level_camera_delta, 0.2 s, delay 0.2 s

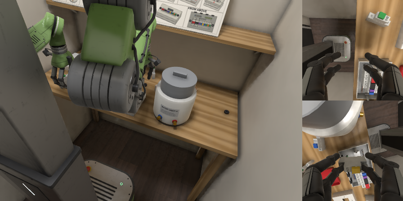R -7 484 661, 0 100 0, -58 0 -82, 61, tips 19 -39 147, 18 39 146, -18 28 149, -18 -28 149. L -348 523 667, 0 100 0, 35 0 94, 58, tips 18 37 146, 18 -36 147, -18 -38 147, -18 38 147. Base. Camera 1442, 6 68 73, 100 -8 0

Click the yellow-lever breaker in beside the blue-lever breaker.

R479515502500491499501t500500500i500500500m500485497r500514497 L497501501500500500501t500500500m500500500r500500500 B500500500
